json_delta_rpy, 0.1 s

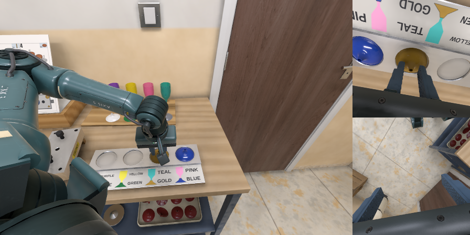R 378 -247 333, 0 0 -100, 0 100 0, 110. L 347 290 43, 20 17 -97, -63 78 1, 26. Base. Head 35 38. Camera 100 49 451, 65 45 -61, 57 -82 0

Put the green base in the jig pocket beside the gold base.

{"left": {"position": {"x": 2.9, "y": 5.0, "z": 8.3}}}
